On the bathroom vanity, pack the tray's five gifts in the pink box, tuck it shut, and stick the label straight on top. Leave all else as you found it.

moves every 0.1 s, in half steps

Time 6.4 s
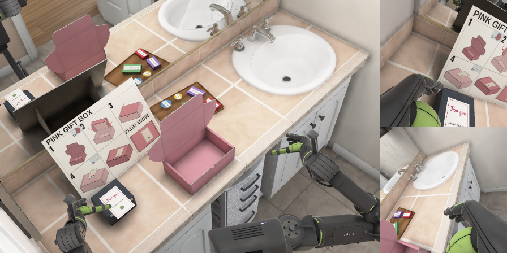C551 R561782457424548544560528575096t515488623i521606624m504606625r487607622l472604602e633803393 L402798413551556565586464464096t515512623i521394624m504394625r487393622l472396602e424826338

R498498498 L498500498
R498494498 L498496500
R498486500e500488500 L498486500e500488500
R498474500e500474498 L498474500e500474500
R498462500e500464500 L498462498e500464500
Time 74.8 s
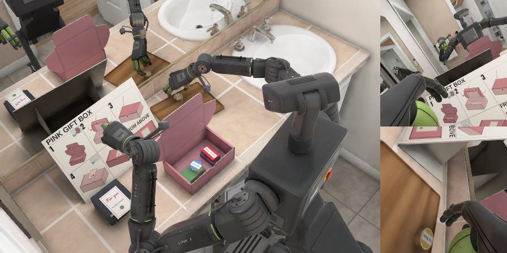C551 R465824565484591538406497466058t515510624i524583625m507584625r490540566l478539559e567773538 L427752448472587539570547446049t515485624i523421625m506421625r490460566l479461560e453781367

R502536500t500507500i500496500m500497500
R504532500t500499500i500499500m500499500
R502526498e492504496
R502514498e496504496
R502502498e496502498
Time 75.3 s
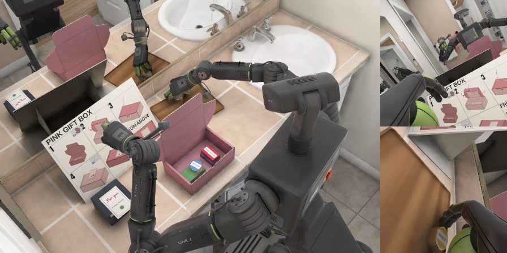C551 R465832565484591538406497466055t515512624i524582625m506582625r490540566l478539559e566775536 L427752448472587539570547446049t515485624i523421625m506421625r490460566l479461560e453781367

hold
hold
R502470500t500496500i500504500m500504500
R502444498
R502436498t500496500
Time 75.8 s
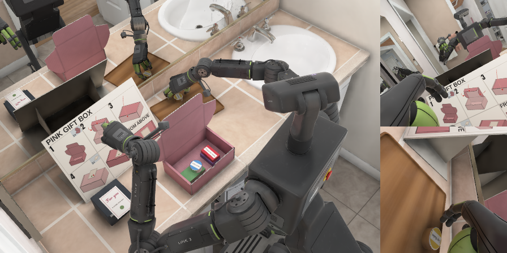C551 R465827565483591538406497466061t515509624i524585625m507585625r490540566l478539559e567773537 L427752448472588539570547446049t515485624i523421625m506421625r490460566l479461560e453781367

R502448498
R500468500
R502488500
hold
hold
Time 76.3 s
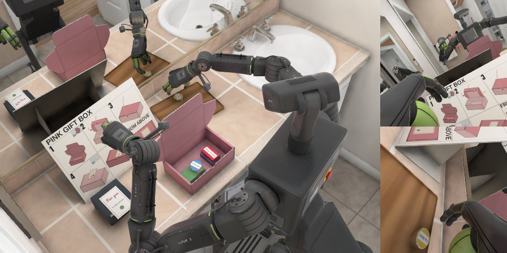C551 R465820565484591538406497466063t515507624i524586625m507586625r490540566l478539559e568770538 L427752448472588539570547446049t515485624i523421625m506421625r490460566l479461560e453781367

R502518498t500501500i500499500
R502538498t500507500i500497500m500497500
R502544498t500504500m500496500
R500536498t500508500i500496500m500496500
R502532500t501500500i500499500m500499500
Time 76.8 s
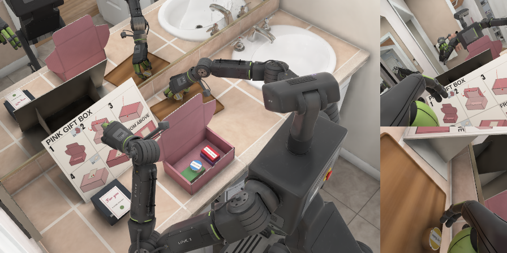C551 R465830565484591537406497466053t515514624i524582625m506582625r490540566l478539559e567774537 L427752448472588539570547446049t515485624i523421625m506421625r490460566l479461560e453781367

R502528498t500499500
R502514498
hold
hold
Rt500505500i500495500m500495500
hold
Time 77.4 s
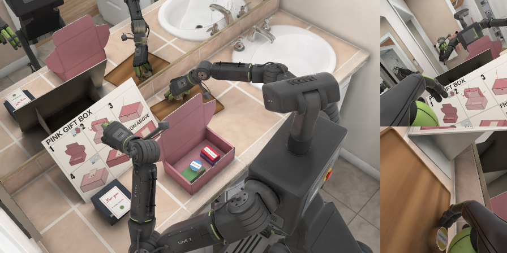C551 R465833565483591538406497466052t515514624i524580625m506580625r490540566l478539559e566776536 L427752448472587540570547446049t515485624i523421625m506421625r490460566l479461560e453781367

Ri500495500m500495500
Rt500504500i500495500m500495500
Rt500504500i500495500m500495500
Rt500504500i500495500m500495500
Rt500504500i500495500m500495500
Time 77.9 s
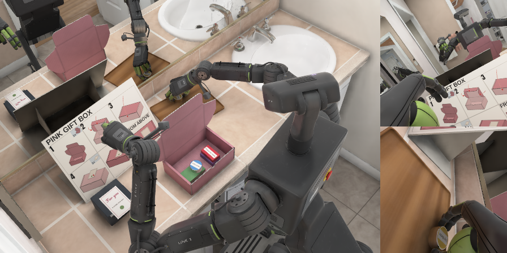C551 R465832565483591538406497466038t515520624i524573625m506573625r490540566l478539559e566776536 L427752448472587539570547446049t515485624i523421625m506421625r490460566l479461560e453781367

Rt500504500i500496500m500495500
Rt500499500i500501500m500495500
Rt500499500i500501500m500495500
Rt500509499i500496500m500497499
Rt501518496i499491498m500495497r500500497l501501498
R504494498t501515497i499493499m500497498
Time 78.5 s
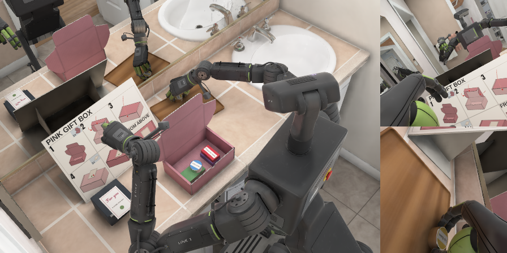C551 R465832565483591538406497466034t515521625i524571626m506569625r490540565l479539559e566776536 L427752448472587539570547446049t515485624i523421625m506421625r490460566l479461560e453781367

R510466494500498500500t501515497m500494498r500500497l501501497
R520436488500494500500i499492498r500500497e528472519
R549432475500484500500t501515497i499491498m499492498r500500497l500500498e557468527
R577444460500474500500r500500497l500500498e585476528
R591452454500468500500r500500497l500500498e594482522
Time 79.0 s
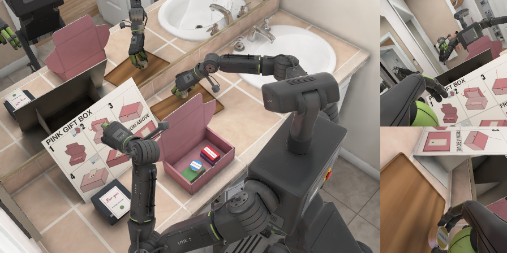C551 R475820560479591536410497456033t515522624i524571625m506569625r490540561l479540555e579770541 L427752448472587540570547446049t515485624i523421625m506421625r490460566l479461560e453781367

R593454452498466500500t501518496i499491498m500492497l500501498e592482514
R591454452498466500500t501520495i499490498m500491497r500501497l500501498e586480508
R591454450500468500500t502521494i499489497l500501498e582476504
R591454450500468500500l500501498
R591452452498468498500r500501499
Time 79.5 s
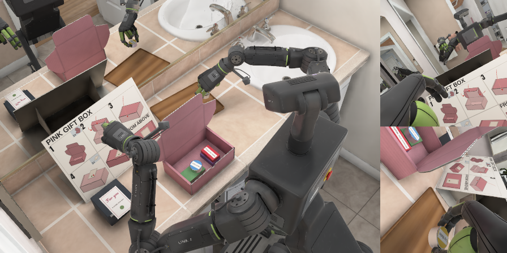C551 R499808546469591529427497431032t515522624i524571625m506569625r490541557l478541552e604764543 L427752448472588539570547446049t515485624i523421625m506421625r490460566l479461560e453781367

R589452452498466498500
R587454450498466500500
R579458442498464500500r499502499
R565464433500466498500
R536478417500484498500
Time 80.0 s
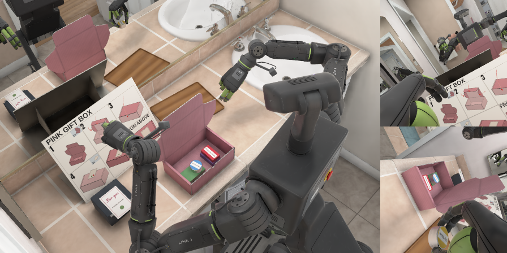C551 R520797531462591518452497412032t515523624i524571625m506569625r490543556l478542551e621758539 L427752448472587539570547446049t515485624i523421625m506421625r490460566l479461560e453781367

R504492404498504500500
R474506399498516498500t501517496i499490498m500492497
R452516403500522498500t501514497i499492498m500494497e442516519
R440520405500524500500t501515497m500493498
R438520407498524502500t501517496i499490498m500492497
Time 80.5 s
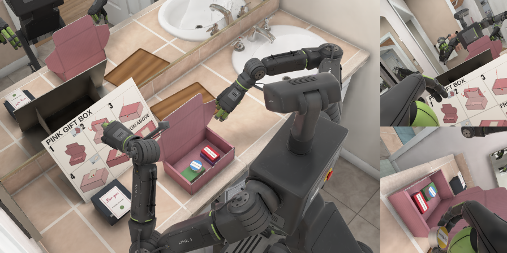C551 R513799506466591523441498419033t515522624i524571625m506569625r490543556l478542551e611761542 L427752448472588539570547446049t515485624i523421625m506421625r490460566l479461560e453781367

R440520407498522502500t501520495m500491497
R440520407500522500500t501521495i498489498
R440520407500524500500t502521495
R438522407500524502500
R440524407500524502500
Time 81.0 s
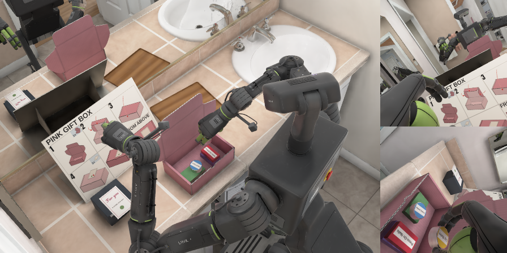C551 R496805482471591529425497434032t515522624i523571625m506569625r490543556l478542551e577774540 L427752448472588539570547446049t515485624i523421625m506421625r490460566l479461560e453781367

R444526413500524500500
R461538441500516500500
R483546470500508500500
R498532492
Rt501517496i499490497m500492497
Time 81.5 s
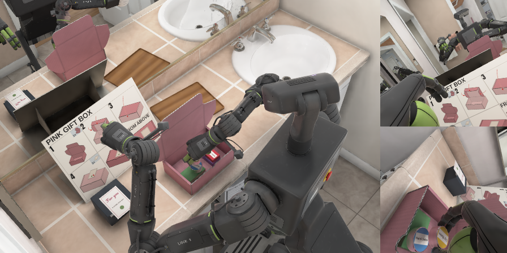C551 R487814468475591532418497443032t515522624i523571626m506569625r490543556l478542551e560784530 L426752447472587540570547446049t515485624i523421625m506421625r490460566l479461560e453781367

Rt501514497i499492498m500494498
hold
hold
hold
R502500502
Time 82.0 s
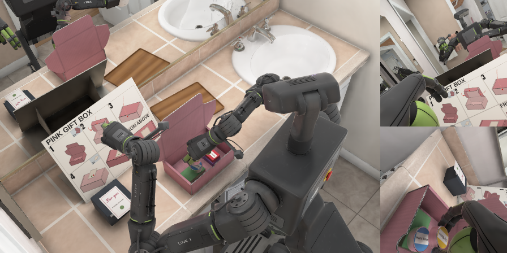C551 R487815468475591532418497443033t515522624i523571625m506569625r490543556l478542551e560784530 L426752447472587540570547446049t515485624i523421625m506421625r490460566l479461560e453781367

hold
hold
hold
R502516500
R502532500
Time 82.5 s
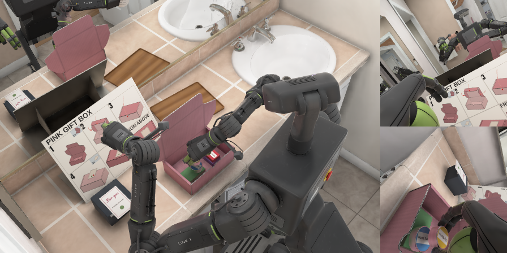C551 R487817468475591532418497443033t515522624i523571625m506569625r490543556l478542551e560785530 L426752447472587540570547446049t515485624i523421625m506421625r490460566l479461560e453781367

R502532500
R502524500
R502520500
R502518500
R504512500
